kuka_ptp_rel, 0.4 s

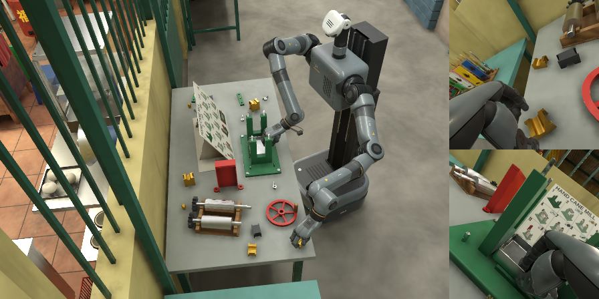R joints 121 12 -113 100 -119 72 -46, 482 86 41, 30 -3 -95, 94 -15 31, 0, tips 17 37 123, 24 51 125, 6 50 124, -13 47 120. L joints 22 64 -5 68 59 -59 5, 604 635 53, 1 0 -100, -96 -26 -1, 48, tips 17 -14 123, 27 -79 124, 6 -79 124, -13 -40 67. Torso joints 576. Base. Camera 1110 1358 1547, -20 -65 -73, -92 38 -9

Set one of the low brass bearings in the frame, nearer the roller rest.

R: SET_thumb({thumb_x 0.0, thumb_y -2.0, thumb_z 1.0})
R: SET_index({index_x 0.0, index_y 1.0, index_z 1.0})
L: PTP_REL {A1 -0.28, A2 -2.25, A3 -1.34, A4 -1.99, A5 -1.42, A6 3.33, A7 -1.17}
L: GRIP(48.7)
